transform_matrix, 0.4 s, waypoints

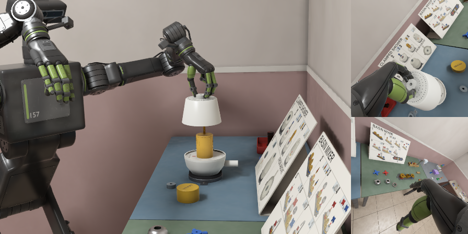R 521 -158 375, 0 0 -100, 100 0 0, 96, tips 15 -12 123, 21 106 124, 4 106 125, -13 107 122, -28 104 102. L 421 400 287, -1 0 -100, -94 -34 1, 25, tips 15 -28 124, 23 -68 125, 6 -67 125, -10 -43 56, -22 -42 51. Base. Camera 1690 -722 586, -76 61 -22, 63 78 -4
right matrix: 0.000 1.000 -0.003 0.521 1.000 0.000 -0.002 -0.158 -0.002 -0.003 -1.000 0.375; gripper: 0.096; thumb: 0.015 -0.012 0.123; index: 0.021 0.106 0.124; middle: 0.004 0.106 0.125; ring: -0.013 0.107 0.122; little: -0.028 0.104 0.102
left matrix: 0.340 -0.940 -0.009 0.421 -0.940 -0.340 0.001 0.400 -0.004 0.008 -1.000 0.287; gripper: 0.025; thumb: 0.015 -0.028 0.124; index: 0.023 -0.068 0.125; middle: 0.006 -0.067 0.125; ring: -0.010 -0.043 0.056; little: -0.022 -0.042 0.051
base: 0.000 0.000 0.000

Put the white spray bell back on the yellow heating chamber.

right matrix: 0.000 1.000 -0.002 0.519 1.000 0.000 0.000 -0.158 0.000 -0.002 -1.000 0.376
left matrix: 0.429 -0.903 -0.001 0.434 -0.903 -0.429 0.006 0.398 -0.006 -0.002 -1.000 0.216; gripper: 0.010; thumb: 0.017 -0.050 0.117; index: 0.022 -0.056 0.122; middle: 0.006 -0.056 0.121; ring: -0.011 -0.043 0.056
